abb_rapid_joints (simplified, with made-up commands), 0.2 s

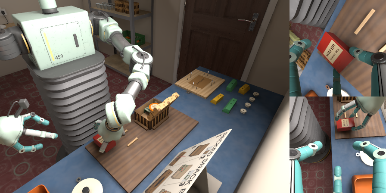R joints 79 74 -84 117 -80 72 -138, 393 -239 191, -1 67 -74, 87 -36 -34, 74, tips 0 -45 147, 38 22 146, -38 23 147. L joints 75 1 -88 62 -118 115 91, 451 -53 66, -44 -6 -90, 33 92 -22, 81, tips 0 36 146, 60 -35 147, -32 -22 148. Torso joints 363. Base. Camera 922 -250 657, -60 53 -60, 67 75 -1
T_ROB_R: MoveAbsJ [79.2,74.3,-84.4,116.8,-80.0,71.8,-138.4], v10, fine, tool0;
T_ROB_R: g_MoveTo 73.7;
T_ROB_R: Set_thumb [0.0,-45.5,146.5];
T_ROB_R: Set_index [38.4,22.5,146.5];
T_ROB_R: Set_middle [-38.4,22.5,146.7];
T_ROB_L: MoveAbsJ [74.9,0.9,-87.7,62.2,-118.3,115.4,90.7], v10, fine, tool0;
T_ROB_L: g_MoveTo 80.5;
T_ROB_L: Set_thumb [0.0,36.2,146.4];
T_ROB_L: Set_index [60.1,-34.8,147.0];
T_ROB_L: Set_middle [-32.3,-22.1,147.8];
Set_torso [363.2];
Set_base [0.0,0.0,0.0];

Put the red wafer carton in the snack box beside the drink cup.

T_ROB_R: MoveAbsJ [79.2,74.3,-84.4,116.9,-80.0,71.8,-138.3], v10, fine, tool0;
T_ROB_R: g_MoveTo 73.8;
T_ROB_R: Set_thumb [0.0,-45.6,146.5];
T_ROB_R: Set_index [38.7,22.7,146.5];
T_ROB_R: Set_middle [-38.4,22.9,146.5];
T_ROB_L: MoveAbsJ [77.3,11.1,-85.6,81.2,-122.6,114.3,100.5], v400, fine, tool0;
T_ROB_L: g_MoveTo 65.4;
T_ROB_L: Set_thumb [0.0,30.3,145.2];
T_ROB_L: Set_index [60.2,-35.0,146.9];
T_ROB_L: Set_middle [-27.3,-15.7,146.6];
Set_base [-0.1,0.0,0.0];
